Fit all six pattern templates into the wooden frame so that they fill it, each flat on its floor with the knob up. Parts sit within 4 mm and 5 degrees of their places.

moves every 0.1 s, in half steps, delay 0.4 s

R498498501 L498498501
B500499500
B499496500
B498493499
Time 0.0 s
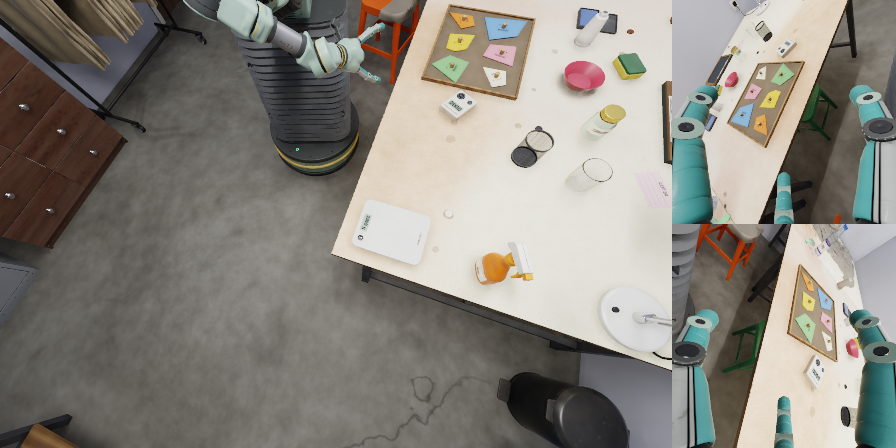C569 R513664452556551565582471451142t500418647i571541647m429541647e426588413 L539642585541551425410512459142t500582647i571459647m429459647e497667669

B496489499
B495484499
B494480499
B493477498
B492473498
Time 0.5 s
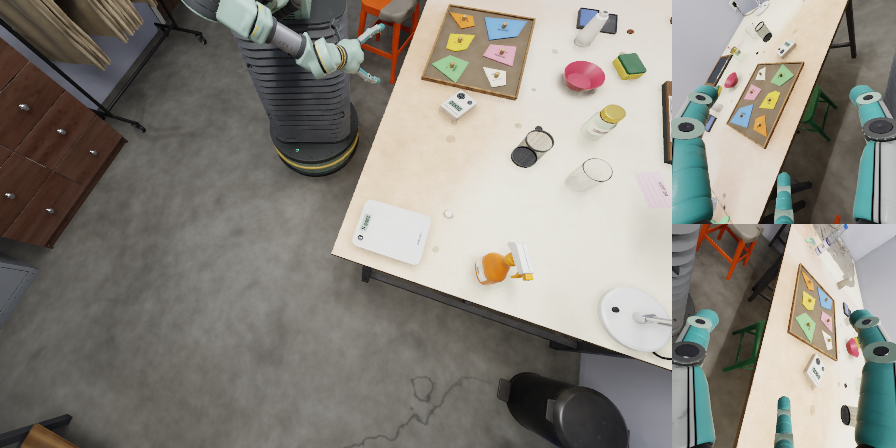C569 R512664450556552564582471451142t500418647i571541647m429541647e425588410 L538642583541551424410512459142t500582647i571459647m429459647e497667666

B491470498
B490466497
B488463497
B487459497
B486456497
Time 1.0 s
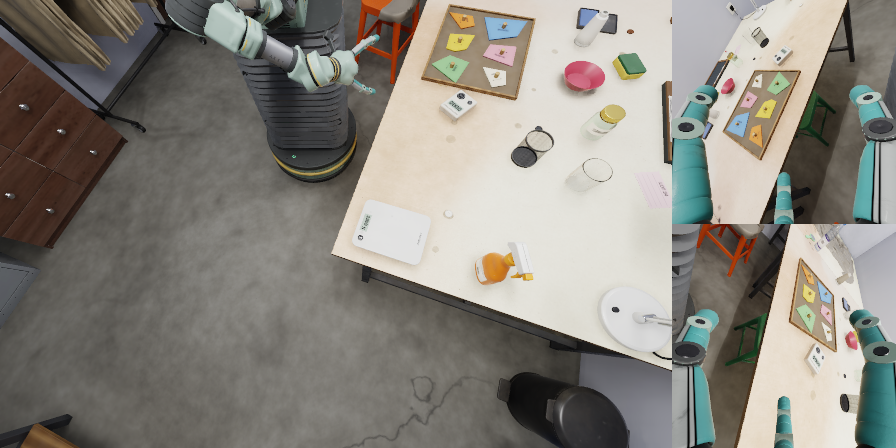C569 R507664437557551564582471451142t500418647i571541647m429541647e420588398 L534642570540551424409512460142t500582647i571459647m429459647e493667654

B486452496
B485449496
B484447496
B483444496
B482442495
